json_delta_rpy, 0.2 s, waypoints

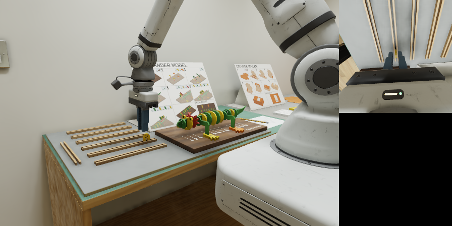R 509 147 69, 0 0 -100, 100 -2 0, 14. Base. Camera -97 521 293, 76 -61 -24, -62 -78 2

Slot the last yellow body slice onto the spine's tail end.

{"arm": {"position": {"x": 0.1, "y": -0.1, "z": -1.4}, "rotation": {"roll": 0.0, "pitch": 0.0, "yaw": -0.1}}, "base": {"forward": 0.3, "left": 0.0, "turn_left": 0.0}}
